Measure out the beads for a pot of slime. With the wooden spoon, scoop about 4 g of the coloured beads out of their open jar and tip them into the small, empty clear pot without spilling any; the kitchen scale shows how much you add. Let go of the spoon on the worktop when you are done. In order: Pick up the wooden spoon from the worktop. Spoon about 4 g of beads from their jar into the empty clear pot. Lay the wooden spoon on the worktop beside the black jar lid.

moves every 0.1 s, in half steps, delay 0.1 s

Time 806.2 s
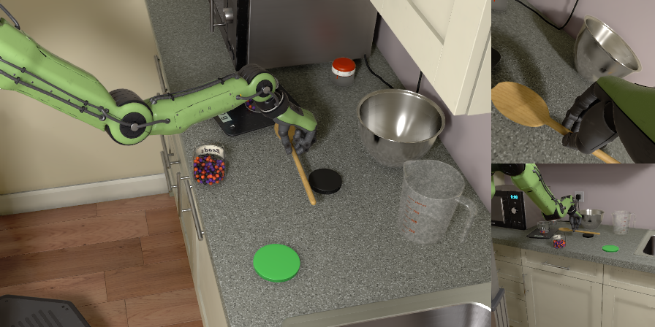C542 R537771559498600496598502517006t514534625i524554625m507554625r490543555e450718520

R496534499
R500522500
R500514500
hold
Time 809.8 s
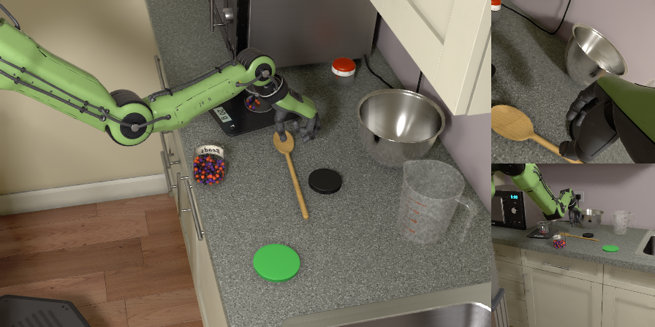C542 R537760559497600496599503514033t515523625i523570625m506571626r490540566e450718519

done
